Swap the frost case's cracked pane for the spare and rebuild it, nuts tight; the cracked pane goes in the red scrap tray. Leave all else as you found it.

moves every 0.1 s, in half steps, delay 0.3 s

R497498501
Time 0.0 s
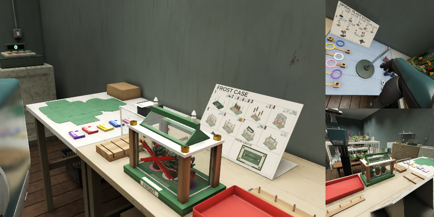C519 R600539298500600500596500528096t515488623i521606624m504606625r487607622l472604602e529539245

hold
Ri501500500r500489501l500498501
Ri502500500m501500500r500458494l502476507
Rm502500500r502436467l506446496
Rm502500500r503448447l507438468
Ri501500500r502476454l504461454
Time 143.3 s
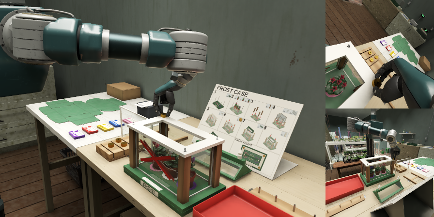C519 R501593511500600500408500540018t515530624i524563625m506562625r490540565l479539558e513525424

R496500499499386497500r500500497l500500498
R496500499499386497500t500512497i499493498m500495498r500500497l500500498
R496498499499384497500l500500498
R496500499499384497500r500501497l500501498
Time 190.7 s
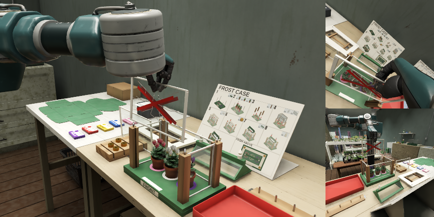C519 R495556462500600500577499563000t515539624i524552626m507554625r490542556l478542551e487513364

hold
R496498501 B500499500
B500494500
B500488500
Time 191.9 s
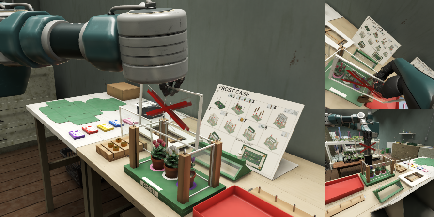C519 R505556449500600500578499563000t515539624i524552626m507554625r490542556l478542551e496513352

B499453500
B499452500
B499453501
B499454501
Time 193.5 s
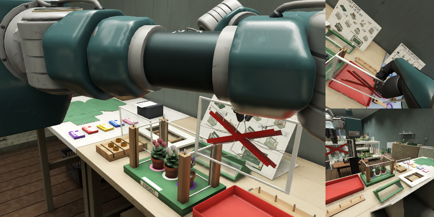C519 R544556399500600500577499564000t515539624i524552626m507554625r490542556l478542551e538513302

hold
hold
R518512508496502505500
R532530519493502508500
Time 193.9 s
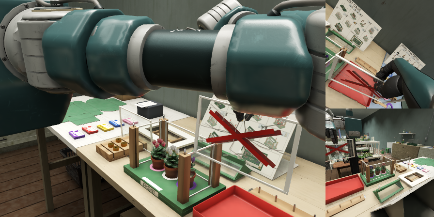C519 R544556400501600500577499564000t515539624i524552626m507554625r490542556l478542551e538513301

R524556516
R506576506
R496584499
R495584496
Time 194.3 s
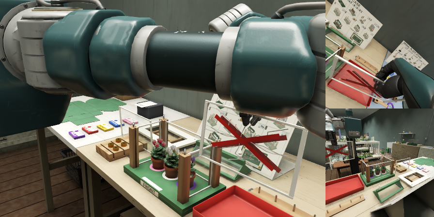C519 R549561402497600497578504563000t515539624i524552626m507554625r490542556l478542551e539514304

R496584499t503516494m499493496r500501500
R497584501
R497580503
R497566501e503516509
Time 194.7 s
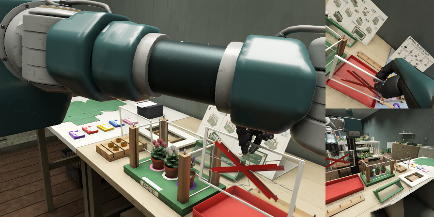C519 R550580401497600497578504563000t515539624i524552626m507554625r490542556l478542551e540519304

R496538499
hold
hold
R497496501
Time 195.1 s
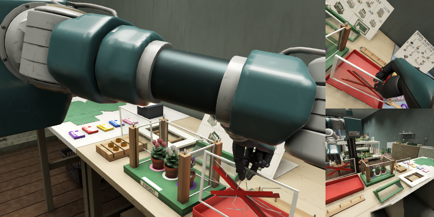C519 R550596402496600497578505563000t515539624i524552626m506554625r490543556l478542551e541525307

hold
hold
hold
hold
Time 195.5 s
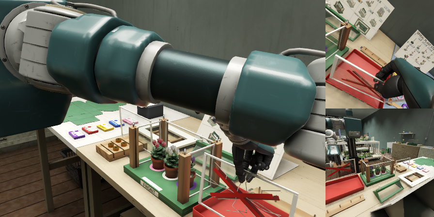C519 R549597402497600497578504563000t515539624i524552626m506554625r490543556l478542551e541525307

R494524500498506499500
R489550501496512499500
R486556497498510499500
R489548496501506498500
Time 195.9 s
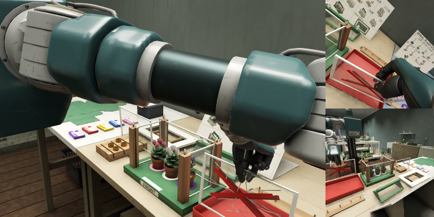C519 R550597402497600498578504562000t515539624i524552626m506554625r490543556l478542551e541525307

R497538501
R509526511499500502500
R521516520
R523512520499500502500t502513496i498493498m500495498
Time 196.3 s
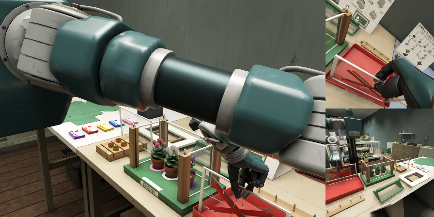C519 R548609401497600496582504557000t515539624i524552626m506554625r490543556l478542551e542530311

R513510513t501504499i499498499m500498499
Rt500499500i500500499m500500499
Rt500498500i500501499m500500499
Rt500497500i500501500m500501500
